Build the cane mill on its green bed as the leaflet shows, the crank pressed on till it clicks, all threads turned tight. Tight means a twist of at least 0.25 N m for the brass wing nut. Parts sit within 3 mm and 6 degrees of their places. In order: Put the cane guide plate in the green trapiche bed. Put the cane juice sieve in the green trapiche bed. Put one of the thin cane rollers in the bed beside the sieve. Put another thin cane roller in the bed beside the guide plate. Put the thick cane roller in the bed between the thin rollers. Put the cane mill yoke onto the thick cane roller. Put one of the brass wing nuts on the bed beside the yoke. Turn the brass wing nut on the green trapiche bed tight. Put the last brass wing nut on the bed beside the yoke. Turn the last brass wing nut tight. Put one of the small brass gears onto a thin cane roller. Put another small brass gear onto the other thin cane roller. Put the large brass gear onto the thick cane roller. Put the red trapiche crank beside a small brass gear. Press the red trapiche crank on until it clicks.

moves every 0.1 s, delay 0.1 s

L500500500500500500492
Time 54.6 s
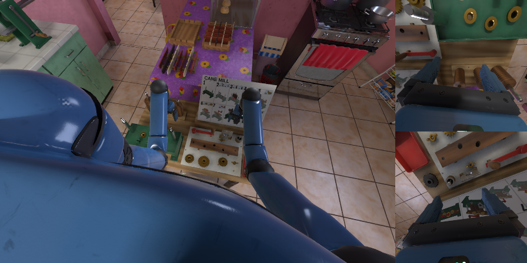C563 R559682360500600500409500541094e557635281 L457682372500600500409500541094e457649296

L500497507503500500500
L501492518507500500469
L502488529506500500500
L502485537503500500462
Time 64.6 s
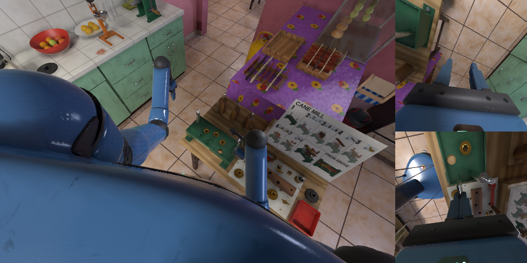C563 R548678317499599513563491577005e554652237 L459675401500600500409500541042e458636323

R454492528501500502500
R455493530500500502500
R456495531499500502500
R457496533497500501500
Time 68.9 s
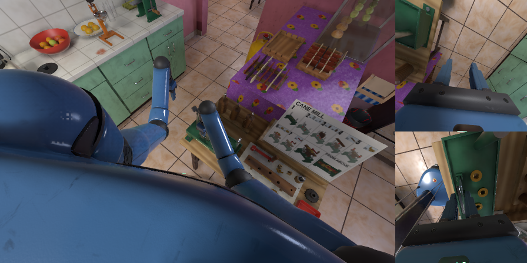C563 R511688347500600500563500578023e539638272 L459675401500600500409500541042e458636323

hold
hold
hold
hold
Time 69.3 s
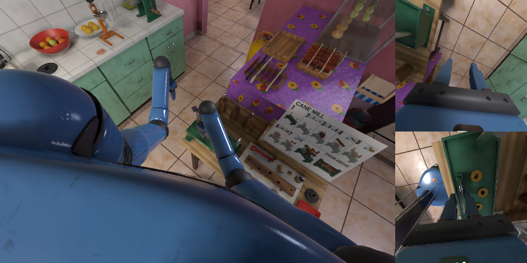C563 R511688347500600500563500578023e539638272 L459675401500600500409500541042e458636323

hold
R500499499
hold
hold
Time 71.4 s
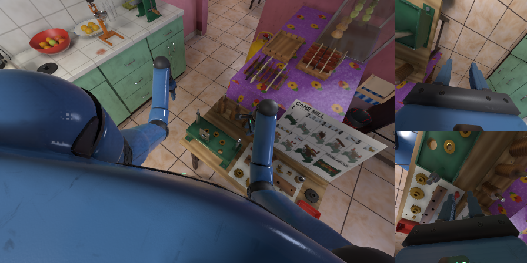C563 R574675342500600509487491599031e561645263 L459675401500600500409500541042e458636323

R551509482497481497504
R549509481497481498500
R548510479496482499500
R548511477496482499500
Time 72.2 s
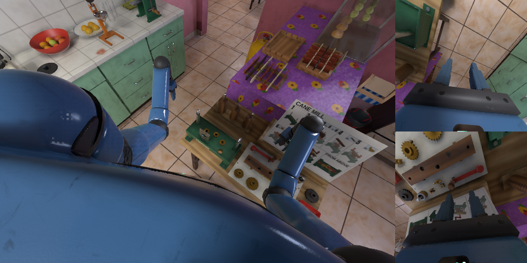C563 R617685322499600501435499576038e575645257 L459675401500600500409500541042e458636323

R543514470500481499500
R542516469500481499500
R541517469500481499503
R539518468500481499500
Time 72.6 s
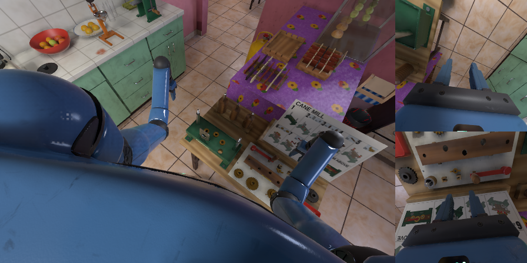C563 R634691310499600500418499557038e579645254 L459675401500600500409500541042e458636323

R538520467500481499500
R535524466500481499500
R531527467500481499500
R523529475499484499500
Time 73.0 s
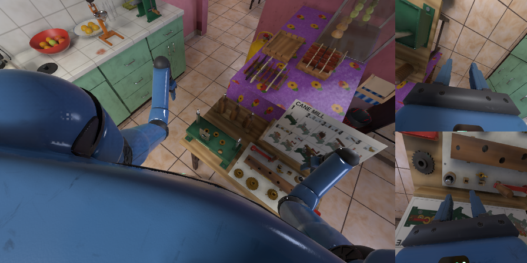C563 R650701295499600500405499531041e584644249 L459675401500600500409500541042e458636323

R514527484499487499500
R506517492500492499500
hold
hold
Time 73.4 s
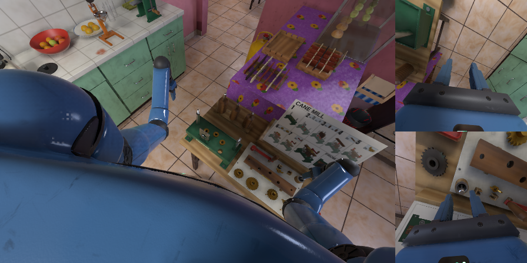C563 R655711289500600500401500515041e587644247 L459675401500600500409500541042e458636323

hold
hold
hold
R499507501
R498514501500501500500
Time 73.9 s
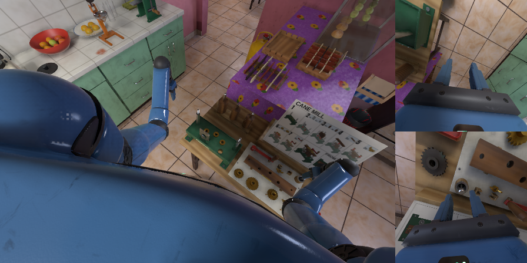C563 R655711289500600500401500515041e587644247 L459675401500600500409500541042e458636323

R499519500
R500521500
R500517500
R500511500500500500460
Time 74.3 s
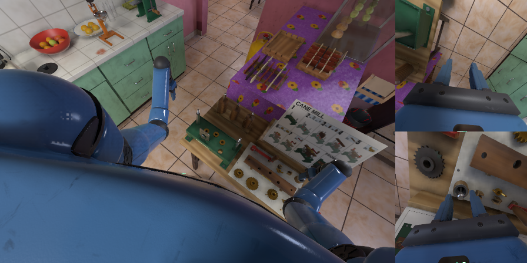C563 R655720289500600500401500516041e589643248 L459675401500600500409500541042e458636323

R500506500
R500502500
hold
R499500499
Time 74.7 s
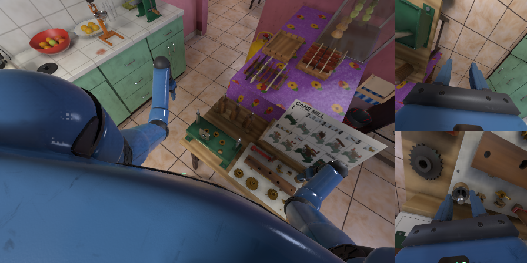C563 R655722289500600500401500516041e589643249 L459675401500600500409500541042e458636323

hold
hold
R500500500
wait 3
R500495500
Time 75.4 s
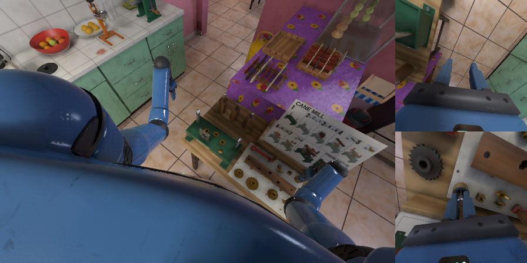C563 R655722289500600500401500516015e589643249 L459675401500600500409500541042e458636323

R500488500
R500482500
R498478499
R487473499
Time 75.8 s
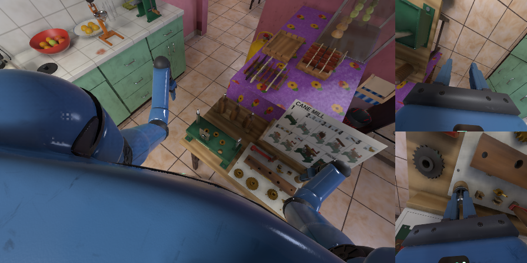C563 R655717289500600500401500516015e588643248 L459675401500600500409500541042e458636323

R474470499
R463471499
R455472500
R451474502
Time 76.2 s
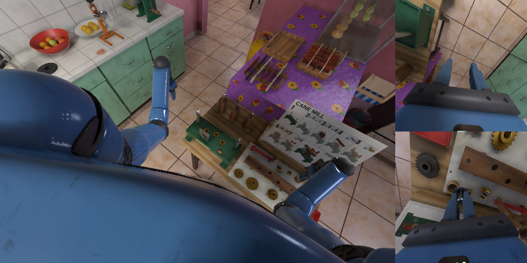C563 R645705289501600500401501516015e578647244 L459675401500600500409500541042e457636323

R450475504
R451477506
R451478507501500500500
R450479509503500499500
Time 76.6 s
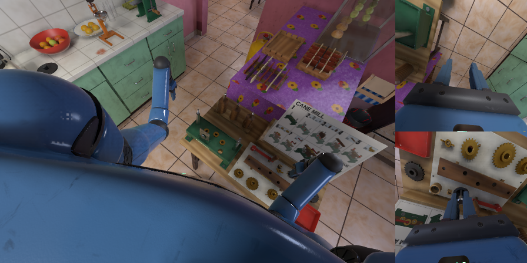C563 R621692291501600500401501516015e563651235 L459675401500600500409500541042e458636323

R450479511504500498500
R450480514505500498500
R450482515506500498500
R450483517507499499500
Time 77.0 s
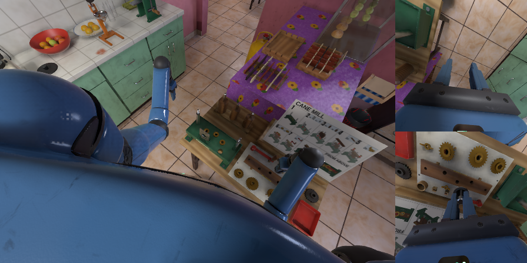C563 R601684296505600505401504517015e557652230 L459675401500600500409500541042e458636323

R450484519507499500500
R450485520506500502500
R450487522505500503500
R450490524504500503500
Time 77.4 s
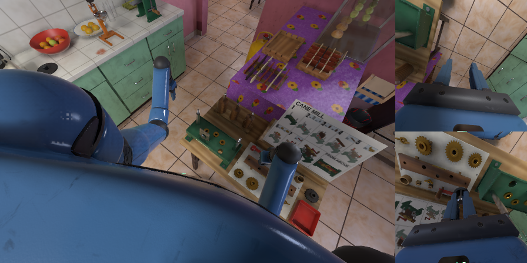C563 R577676304505599516401503517015e555652226 L459675401500600500409500541042e458636323

R449493525503499504500
R450497526501499504500
R451503527499500504500
R454511528497500503500
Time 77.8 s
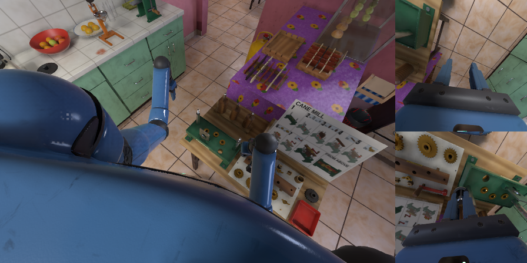C563 R557674314502598519401499516015e555652232 L459675401500600500409500541042e458636323

R458520527495500502500
R466532522492500501500
R475541517490500500500
R485542510492500500500
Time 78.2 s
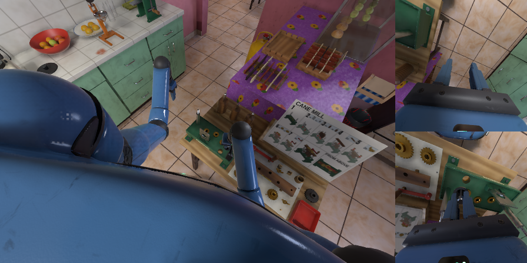C563 R538685326500600508401498516015e552650247 L459675401500600500409500541042e458636323

R493537504494500499500
R497523501
R499507500499500500500
hold
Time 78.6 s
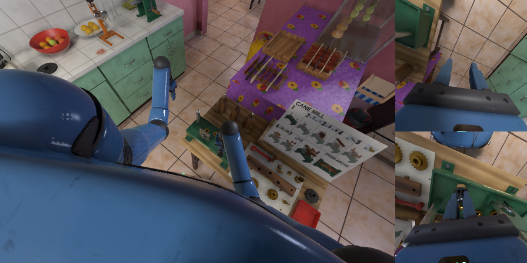C563 R535698327501600500401501516015e551649250 L459675401500600500409500541042e458636323

hold
R500500500
R500502500
R500504500500499500500
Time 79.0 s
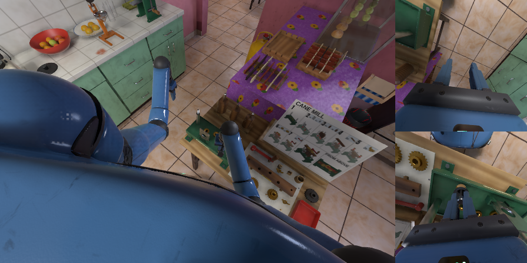C563 R535698328500600500401500516015e551649250 L459675401500600500409500541042e458636323

R500505499
R500505499
R500505500
R500505500
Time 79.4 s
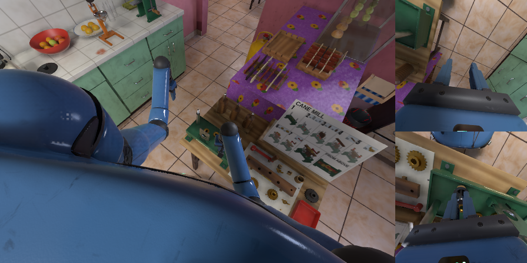C563 R535701327500600500401501516015e551649250 L459675401500600500409500541042e458636323

R500505500
R500505500
R500505500
R500505500
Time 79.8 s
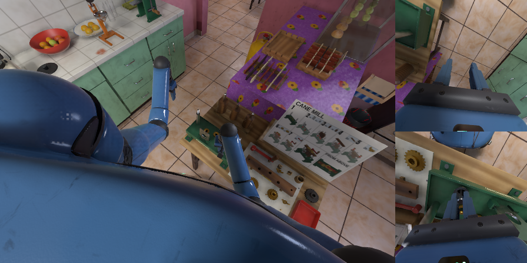C563 R535703327500600500401501516015e551649249 L459675401500600500409500541042e458636323

R500505500
R500505499
R500505499
R500505500
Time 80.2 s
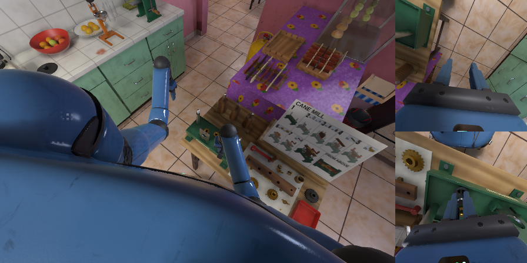C563 R535706327501600500401501516015e551649249 L459675401500600500409500541042e458636323

hold
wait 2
R500499499500500500518
hold
hold
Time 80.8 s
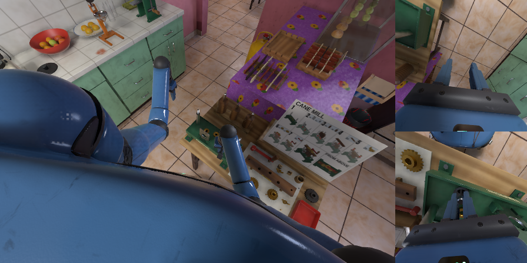C563 R535706327501600500401501516015e551649249 L459675401500600500409500541042e458636323

R499499500
hold
hold
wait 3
R500495500 L514499497
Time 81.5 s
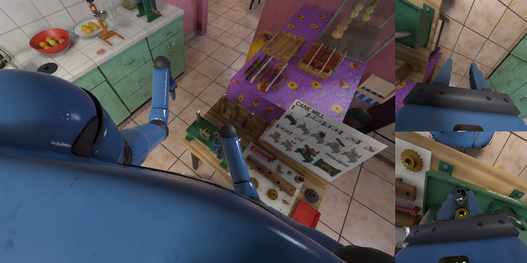C563 R535706327501600500401501516033e551649249 L459675401500600500409500541042e458636323

R500489500 L530497495
R501484499 L543496493
R501480499 L550496492501500500500
R503473496501500500500 L553496492
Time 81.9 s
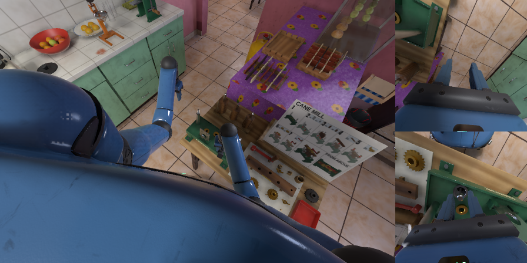C563 R535702327501600500401501516033e551649249 L471674399500600500409500541042e463637322

R506466492503500500504 L553497492
R513464484505500499500 L552497491
R520465477507500499516 L552496491
R528470474508501499500 L552496492501501498500
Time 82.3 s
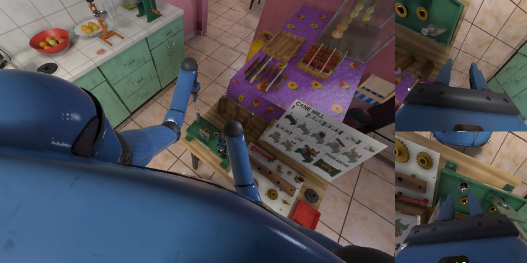C563 R538688323501600505401500515037e552650245 L494672395500600501409499541042e472636321

R534476474507500498511 L553497492503503497500
R540481477506500498500 L554498493505504495500
R544485482505500498512 L554498493506504495500
R547488489504500497500 L554499493506505495500
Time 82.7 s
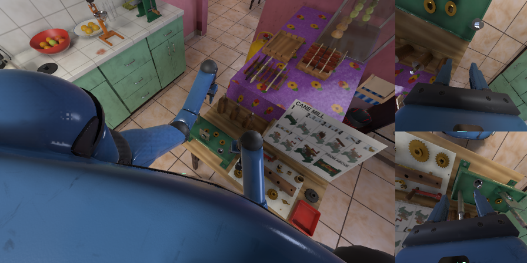C563 R555676312503598517401500516067e555652229 L520671392504600506411501545042e483634320

R549491495503501496504 L553499494506505495500
R550495502 L553500494507504495500
R549499508500500498500 L554500494507505495500
R541504511498500498500 L554502493507505495500
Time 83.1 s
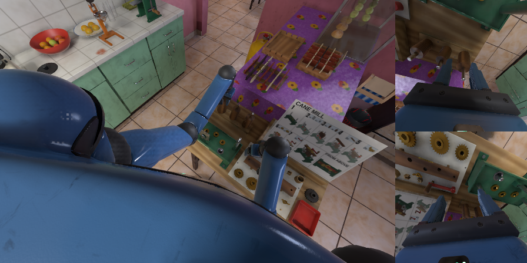C563 R574672310506598521401502516076e556652229 L542671389511598515414502550042e490632318

R529507511497500499500 L553503493507504495500
R516505507498500500500 L553505494507504495500
L552507494507505495500
L551511493508505496500
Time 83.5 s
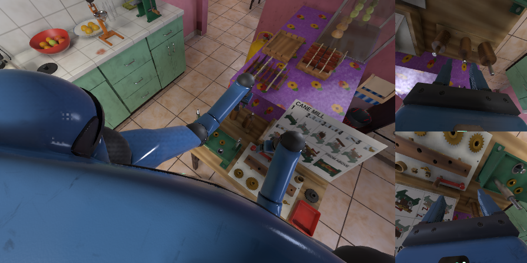C563 R587674314506598518401503516076e558651236 L568673386520595525418502557042e502627315

L547516494508504496500
L535523496507504496500
L521525498505503497500
L509517499
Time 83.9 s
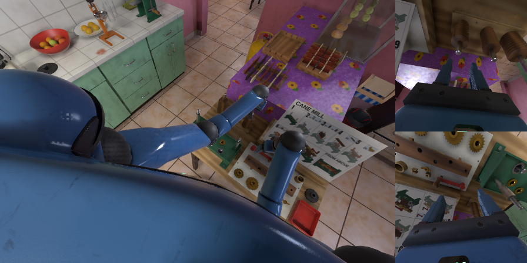C563 R587674314507598518401504516076e558652237 L586680384526591532421500562042e509623315

L501505501501500499500
L498500501501500499500
hold
L499500500
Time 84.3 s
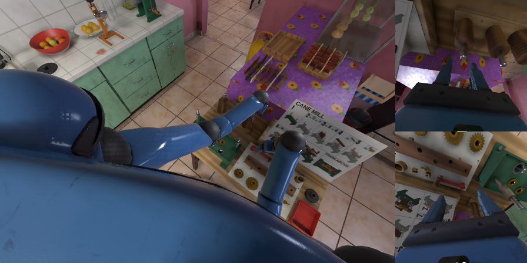C563 R587674314507598518401504516076e558651236 L588684383528590534422500563042e510622314

hold
hold
L500500501
L499500501
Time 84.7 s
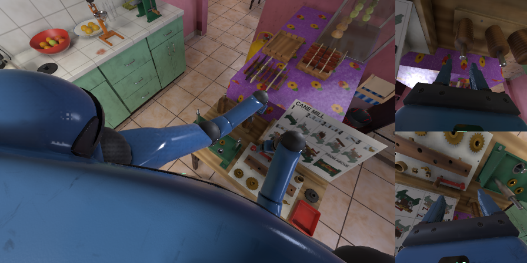C563 R587674314507598518401504516076e558651236 L588684384528590534422500563042e509622314

hold
hold
hold
L500506500
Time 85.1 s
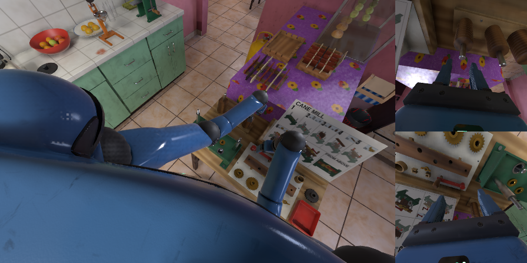C563 R587674314507598518401504516076e558651236 L588684384528590534422500563042e510622314

L500514501
L500521501
L500524500
L500520500500501500500
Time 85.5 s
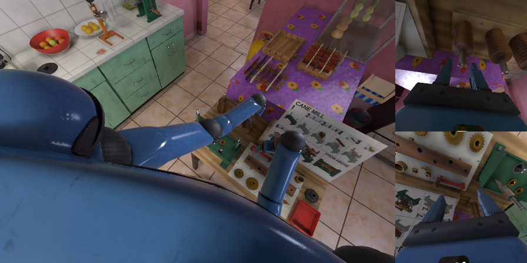C563 R587674314507598518401504516076e558651236 L588692384528590534422500563042e511620315

L500512500500501500460
L500506500500500500460
L500502499500500500460
L500500500500500500465
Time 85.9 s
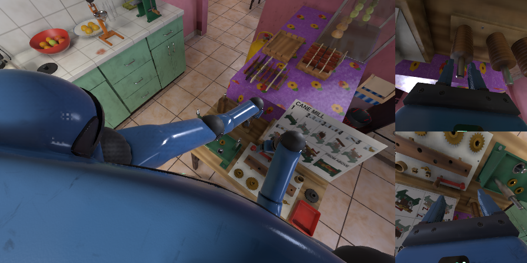C563 R587674314507598518401504516076e558651236 L588697384528590534423500563028e513617317

hold
L499500500
R500500500
hold
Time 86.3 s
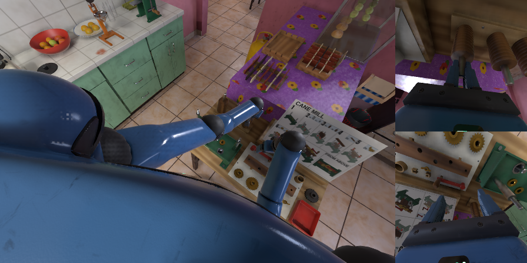C563 R587674314507598518401504516076e558651236 L588697384528590534423500563016e513617317

hold
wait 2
L499495500
L499488500
L501479500
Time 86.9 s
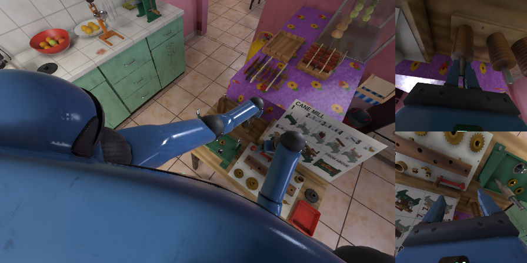C563 R587674314507598518401504516076e558651236 L587697384528590534423500563016e512618316

L499474499
L494471494
L488470488
L479470481
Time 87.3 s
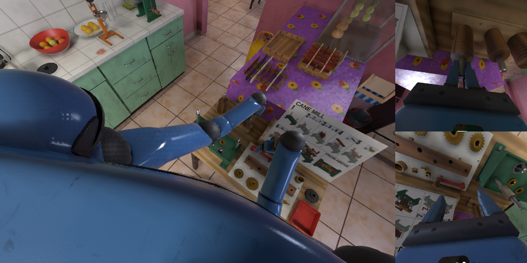C563 R587674314507598518401504516076e558651236 L586687383527590534423500563016e508623313

L471472475
L466475470
L464477467
L462480466
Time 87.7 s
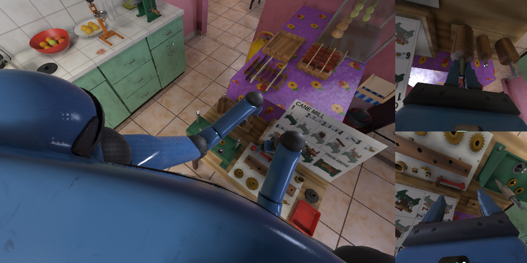C563 R587674314507598518401504516076e558651236 L574675372527590534423500563016e497636303

L461482466
L461484466
L461487465
L462492466
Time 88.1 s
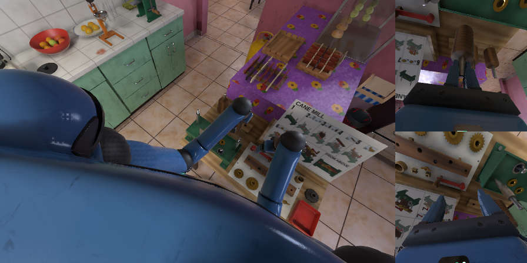C563 R587674314507598518401504516076e558651236 L555667356528590534423500563016e480647289

L463497468
L472505475
L484512484
L493510493
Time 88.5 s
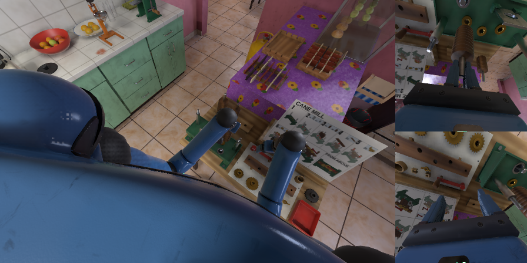C563 R587674314507598518401504516076e558651236 L542666344528590534423500563016e470651282

hold
hold
hold
hold
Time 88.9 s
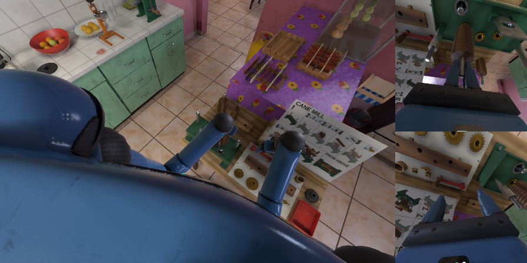C563 R587674314507598518401504516076e558651236 L540669343528590534423500563016e467651279

hold
L499498498500500499500
L499498498
hold
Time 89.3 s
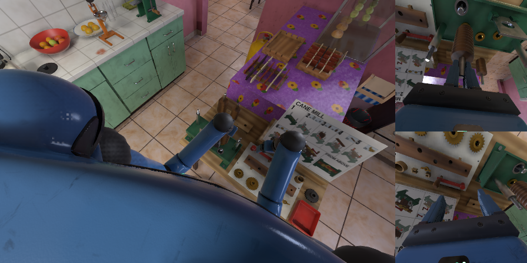C563 R587674314507598518401504516076e558651236 L541669342528590534423500563016e466651279

hold
L500499499
L500500499501500501500
L500502500
L500503500
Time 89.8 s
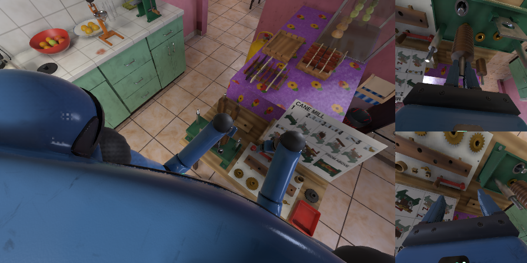C563 R587674314507598518401504516076e558651236 L540670342528590534423500563016e466651279

L499503499
L499503499
L500503500
L500503499
